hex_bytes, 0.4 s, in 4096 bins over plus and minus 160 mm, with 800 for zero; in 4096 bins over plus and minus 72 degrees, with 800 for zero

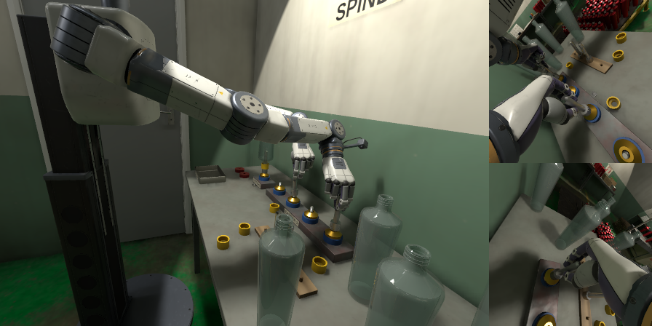R 288 297 576, 0 100 -5, 1 -5 -100, 7, tips 14 34 124, 23 55 125, 6 57 125, -10 43 56, -22 42 51. L 213 295 795, 1 100 -5, -1 5 100, 3, tips 16 -36 124, 25 -60 126, 5 -47 122, -10 -43 56, -22 -42 51. Base. Camera 1166, 1 30 95, 100 -4 0

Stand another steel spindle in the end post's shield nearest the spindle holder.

80B7F58187FF804793FFF7F27958288048408108048398188008008008008008008047FD8428027FD79EFFF7E186181E80D7AA827800800800800800800800800800800800800
